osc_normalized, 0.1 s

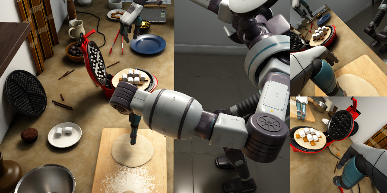R 680 -169 139, 0 0 -100, 82 57 0, 13, tips 21 34 154, 23 81 155, 8 54 93. L 699 365 54, 2 17 -99, 11 98 17, 118, tips 21 13 152, 30 -125 154, 5 -126 155. Camera 727 1212 999, -6 -74 -67, -100 9 0

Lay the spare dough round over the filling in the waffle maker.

[0.000, 0.000, 0.000, 0.000, 0.000, 0.000, 0.78, 0.000, 0.000, 0.000, 0.000, 0.000, 0.000, 0.000, 0.000, 0.000, 0.003, -0.001, -0.004, 0.000, 0.000, 0.000, -0.66, 0.000, -0.023, -0.001, 0.000, 0.022, -0.003, 0.000, 0.016, -0.001]
